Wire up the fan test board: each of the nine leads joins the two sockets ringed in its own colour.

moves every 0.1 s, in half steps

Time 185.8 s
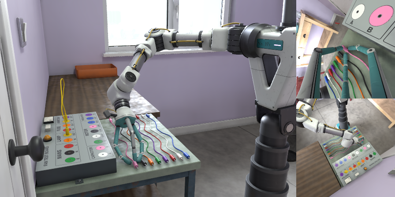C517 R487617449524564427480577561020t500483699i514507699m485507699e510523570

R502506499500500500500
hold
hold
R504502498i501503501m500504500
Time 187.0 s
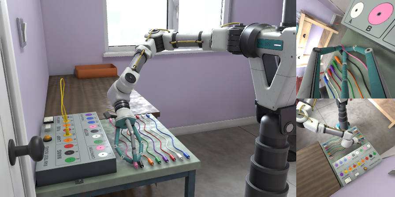C517 R487618449524564427480577561010t500480699i506499696m493499696e510524570

hold
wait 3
R502498499
hold
hold
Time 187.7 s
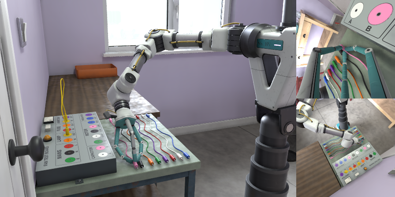C517 R487618449524564427480577561010t500480699i506499696m493499696e510524570

hold
hold
R503472497508496508500
R503446497515492513500e496430486
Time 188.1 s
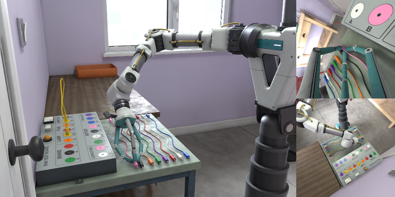C517 R487617449524565428478576562010t500480699i506500696m493499696e510524570

R503428492525488522500e492400473
R505430491531486526500e491384456
R503438492534484529500
R499442494535482530500e497400449
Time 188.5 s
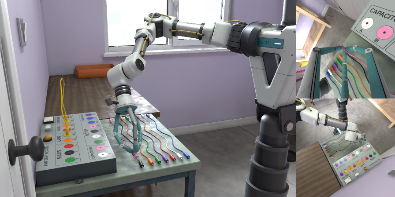C517 R486607449519579441464561570010t500480699i506500696m493499696e508506564

R498442495538482531500e500416450
R498444495538482531500e502426451
R492444492536484532500e502438449
R489446494536484532500e502446451
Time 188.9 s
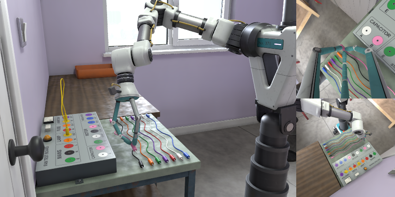C517 R485600449511590458450542576010t500480699i506500696m493499696e509493556

R486448493536482532500e503450446
R482450493535482530500e505448441
R477454493535482530500
R475456493535484530500
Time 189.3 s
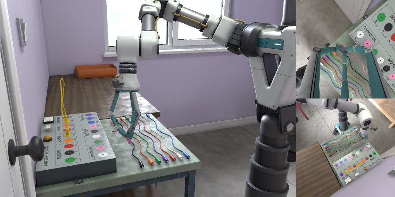C517 R480593450496598479436514575010t500480699i506500696m493499696e509484546

R473458494536484532500
R473462494536484532500
R472464495536482532500e508470429
R470468496538482531500e504484435
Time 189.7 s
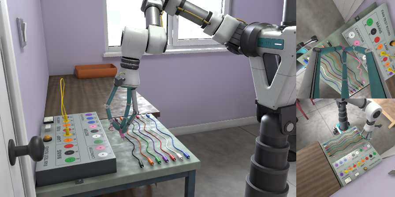C517 R475587450480598497429488569010t500480699i506500696m493499696e511476534

R468470497538482531500e502492436
R468474497535482530500e506490434
R466476497535482530500e503498437
R464478498536484532500e498510446
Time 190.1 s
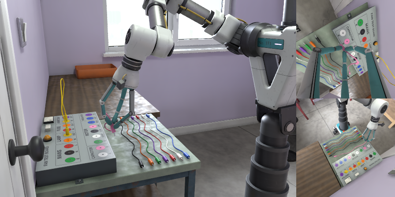C517 R468583451464592513427463557010t500480699i506500696m493499696e512474523

R462484499536484532500e490528448
R462494497536482532500e485540452
R466508497536482532500e483550451
R475526498535484530500e479562452
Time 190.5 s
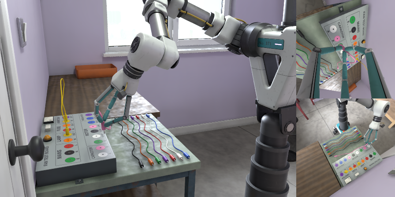C517 R460582452447581526430441541010t500480699i506500696m493499696e510479515

R486546498525488522500e474576466
R492556497515492513500e473578483
R497546499e479562496
R500528500502498504500e486542502
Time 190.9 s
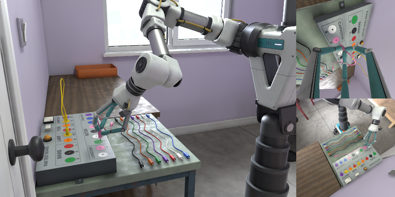C517 R458589452440574531433433532010t500480699i506500696m493499696e506490511

Re494520501
R504502498
hold
hold
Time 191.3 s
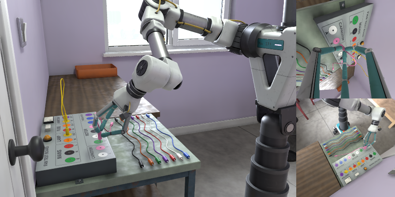C517 R458590452440574530434433532010t500480699i506500696m493499696e506493511

hold
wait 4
R504508498503500501500e495518498
R503520497505500502500e492530492
R503524497e489542494
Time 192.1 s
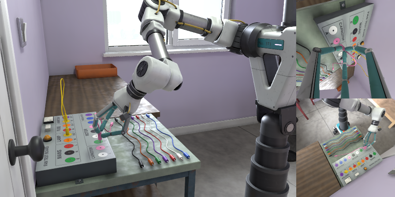C517 R458591452440573531434432532010t500480699i506500696m493499696e505494511

R503522497503500503500e490540498
R504516498
R504516500
R504514498
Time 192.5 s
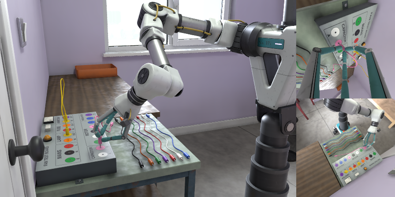C517 R458594452439572532434431531010t500480699i506500696m493499696e504499510

R504514498
R504512498
R506516499
R506518499
